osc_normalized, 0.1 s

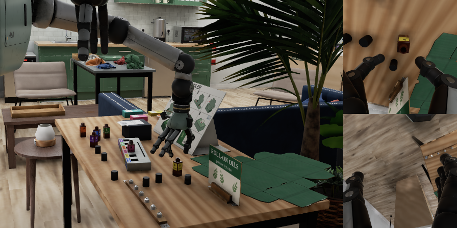R 366 -304 498, 0 0 -100, 0 100 0, 126, tips 0 -75 145, 23 74 147, 0 74 147, -23 74 147. L 600 285 97, -2 -2 -100, 78 63 -3, 53, tips 0 36 144, 23 -102 129, 0 -34 146, -23 -102 129. Base. Camera 487 -1164 566, 5 97 -22, 100 -5 3

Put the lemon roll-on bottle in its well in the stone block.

[0.000, 0.000, 0.000, 0.000, 0.000, 0.000, -1.00, 0.000, 0.000, 0.000, 0.000, 0.000, 0.000, 0.000, 0.000, 0.000, 0.000, 0.000, 0.000, -0.002, 0.018, -0.016, 0.000, 0.000, 0.000, 0.16, 0.000, 0.000, 0.000, 0.000, 0.000, 0.000, 0.000, 0.000, 0.000, 0.000, 0.000, 0.000, 0.000, 0.000, 0.000]
